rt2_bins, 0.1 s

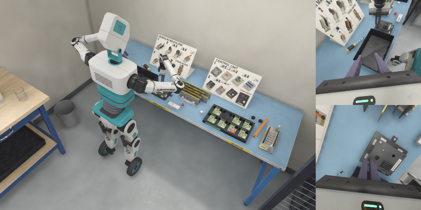R 466 -163 58, 1 0 -100, -92 -39 -1, 8. L 366 159 251, 33 -47 -82, -82 -57 0, 48. Base. Camera -896 -994 1505, 57 36 -74, 57 -82 4

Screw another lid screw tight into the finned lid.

0 128 128 128 129 127 91 209 128 128 128 128 128 128 160 128 128 128
